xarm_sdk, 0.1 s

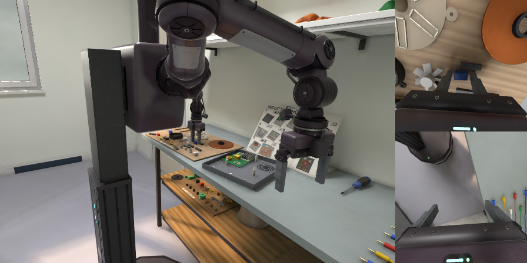R 201 -520 213, 0 0 -100, 97 -25 0, 110. L 477 323 30, 0 0 -100, 16 -99 0, 43. Base. Camera -277 -779 466, 55 79 -27, 82 -56 2
right.set_servo_cartesian([201.1, -519.7, 213.1, 179.8, 0.2, 75.6])
right.set_gripper_position(850)
left.set_servo_cartesian([476.6, 322.8, 30.0, -179.8, -0.1, 9.1])
left.set_gripper_position(335)
base.move(0.0, 0.0, 0.0)

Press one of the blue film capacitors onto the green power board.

right.set_servo_cartesian([201.0, -519.6, 213.2, 179.8, 0.2, 75.6])
left.set_servo_cartesian([477.1, 323.7, 30.1, -179.8, -0.1, 9.1])
left.set_gripper_position(36)
base.move(-0.1, 0.0, 0.0)
